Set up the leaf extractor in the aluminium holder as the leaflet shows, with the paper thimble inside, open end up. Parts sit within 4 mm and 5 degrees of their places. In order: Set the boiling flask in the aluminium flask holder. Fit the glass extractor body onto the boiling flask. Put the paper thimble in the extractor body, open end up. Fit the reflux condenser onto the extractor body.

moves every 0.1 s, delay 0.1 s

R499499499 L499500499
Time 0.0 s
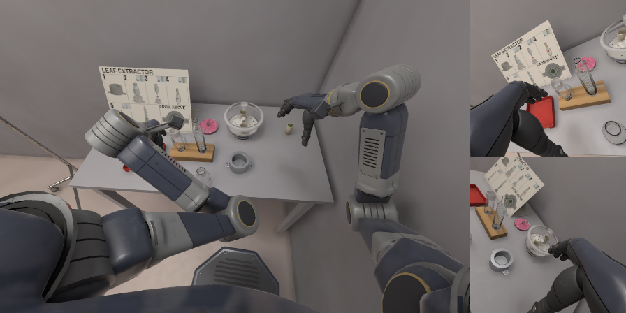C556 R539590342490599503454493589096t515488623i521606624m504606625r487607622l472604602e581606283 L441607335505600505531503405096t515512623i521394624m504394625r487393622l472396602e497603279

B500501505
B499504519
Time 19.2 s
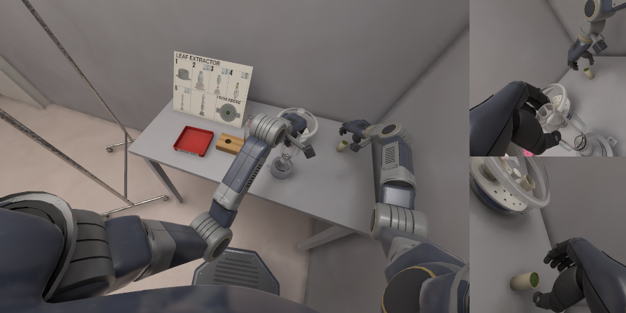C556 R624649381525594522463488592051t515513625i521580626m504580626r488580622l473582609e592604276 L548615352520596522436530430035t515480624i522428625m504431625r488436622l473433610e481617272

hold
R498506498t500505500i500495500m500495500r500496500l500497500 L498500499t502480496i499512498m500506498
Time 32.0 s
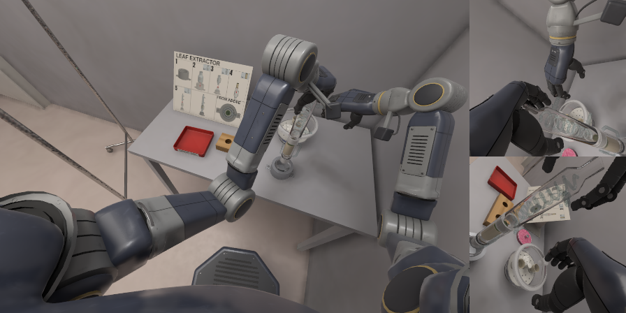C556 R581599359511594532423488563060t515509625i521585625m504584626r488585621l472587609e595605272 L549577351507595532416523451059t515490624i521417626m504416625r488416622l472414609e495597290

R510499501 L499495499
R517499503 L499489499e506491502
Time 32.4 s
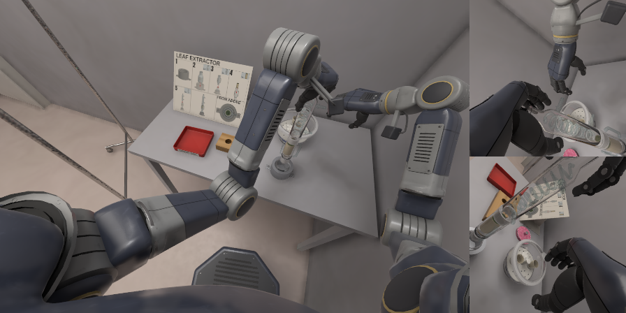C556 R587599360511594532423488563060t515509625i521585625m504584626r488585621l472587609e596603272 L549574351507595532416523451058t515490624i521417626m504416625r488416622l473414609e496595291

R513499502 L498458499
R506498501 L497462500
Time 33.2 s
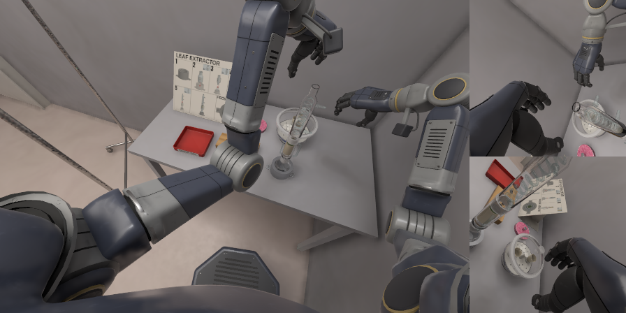C556 R592599361511594532423487563060t515509625i521585625m504584626r488585621l472587609e598601273 L537553359507594532416523451058t515490624i521417626m504416625r488416622l473414609e498578301

L479498513
L490499505
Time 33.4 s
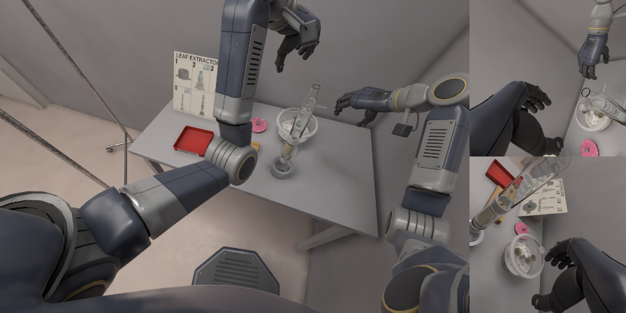C556 R592599361511594532423488563060t515509625i521585625m504584626r488585621l472587609e598601272 L532553363507595532416523451058t515490624i521417626m504416625r488416622l473414609e495578304

L497499500
hold
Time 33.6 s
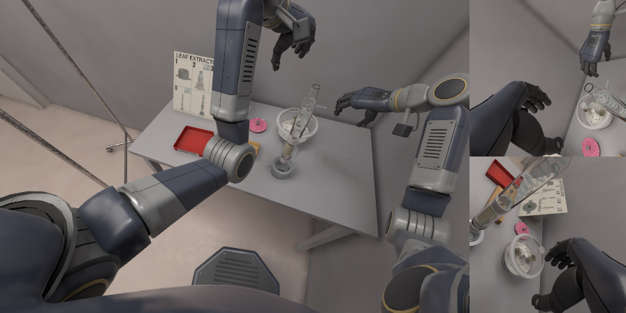C556 R592599361511594532423488563060t515509625i521585625m504584626r488585621l472587609e598601272 L530553364507595532416523451058t515490624i521417626m504416625r488416622l473414609e494577305

hold
hold
hold
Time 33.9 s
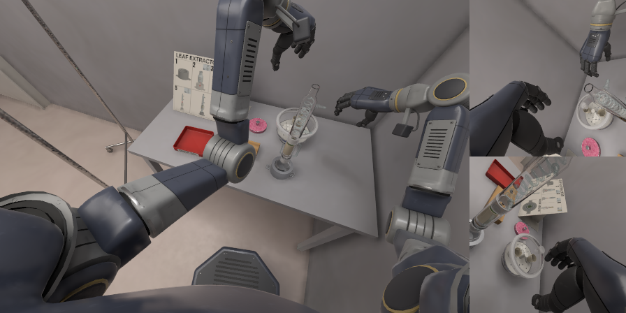C556 R592599361511594532423487563060t515509625i521585625m504584626r488585621l472587609e598601273 L530552364507595532416523451058t515490624i521417626m504416625r488416622l473414609e494577305

R498499499
R498499499
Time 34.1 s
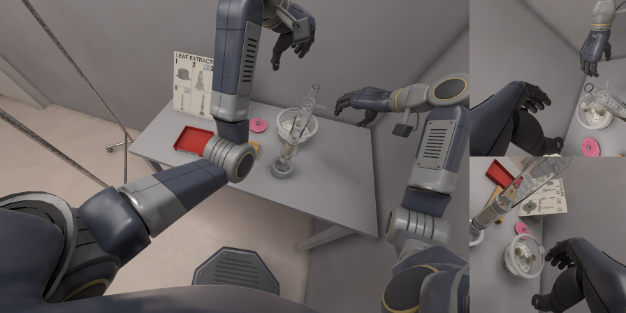C556 R592599361511594532423488563060t515509625i521585625m504584626r488585621l472587609e598601272 L530552364507595532416523451058t515490624i521417626m504416625r488416622l473414609e494577305

hold
hold
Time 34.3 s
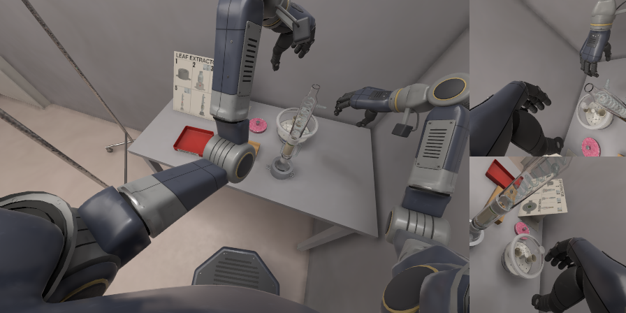C556 R592599361511594532423488563060t515509625i521585625m504584626r488585621l472587609e598601273 L530552364507595532416523451058t515490624i521417626m504416625r488416622l473414609e494577305

hold
hold
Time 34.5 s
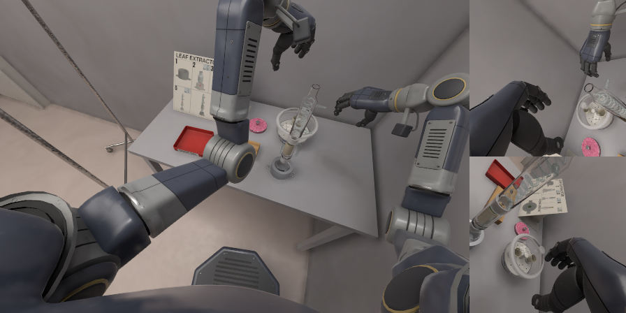C556 R592599361511594532423488563060t515509625i521585625m504584626r488585621l472587609e598601273 L530552364507595532416523451058t515490624i521417626m504416625r488416622l473414609e494577305

hold
hold
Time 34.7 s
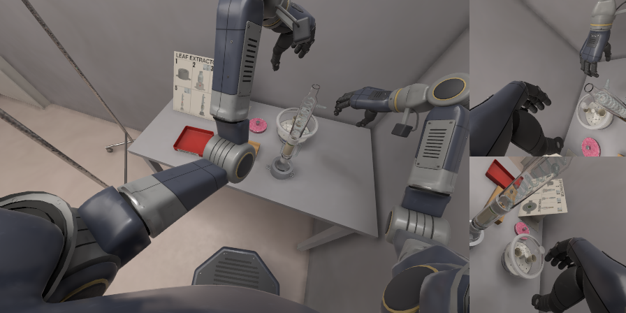C556 R592599361511594532423488563060t515509625i521585625m504584626r488585621l472587609e598601273 L530552364507595532416523451058t515490624i521417626m504416625r488416622l473414609e494577305

hold
hold
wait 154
done
